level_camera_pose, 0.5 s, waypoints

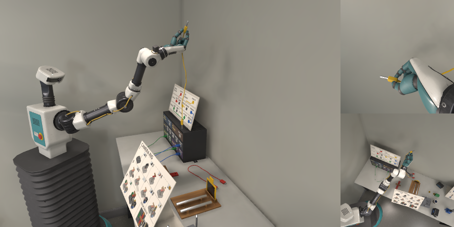R 70 -14 1181, 40 -82 40, 91 40 -9, 1, tips 16 36 124, 16 60 125, 7 45 63, -10 43 56, -22 41 51. Base. Camera 824, -1 33 94, 100 2 0
R518497545540418540591540491001t500500500i500500500m500500500r500500500l500500500 B500500500

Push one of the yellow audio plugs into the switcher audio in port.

R518497546540418540591540491000t501512496i502487495r500499500l501499501 B500500501
